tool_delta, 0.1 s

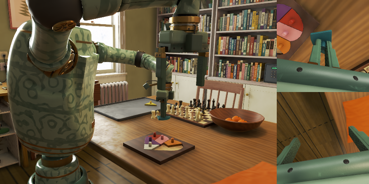R 105 91 567, 0 100 -1, 86 1 50, 110. L 119 323 1078, -1 100 0, 33 0 94, 10. Base. Camera 420, 0 20 98, 100 -1 0

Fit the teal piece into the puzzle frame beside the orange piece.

R500500500500500500500 L469453499500499485490 B500500500
